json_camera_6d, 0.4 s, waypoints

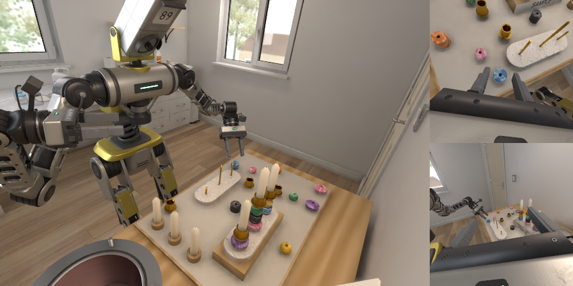R -226 -45 496, 89 -8 45, 45 33 -83, 110. L 90 47 939, 12 98 -18, -96 7 -28, 49. Base. Camera 1372, 7 -88 -47
{"right": {"position": [-0.226, -0.045, 0.496], "rotation": [0.079, -0.939, -0.334, 0.448, 0.333, -0.830], "gripper": 0.110}, "left": {"position": [0.090, 0.047, 0.939], "rotation": [0.257, -0.207, -0.944, -0.959, 0.070, -0.276], "gripper": 0.049}, "base": [0.000, 0.000, 0.000]}

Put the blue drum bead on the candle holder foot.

{"right": {"position": [-0.226, -0.045, 0.496], "rotation": [0.079, -0.939, -0.334, 0.448, 0.332, -0.830], "gripper": 0.110}, "left": {"position": [0.088, 0.089, 0.951], "rotation": [0.253, -0.200, -0.947, -0.961, 0.066, -0.270], "gripper": 0.049}, "base": [0.000, 0.000, 0.000]}
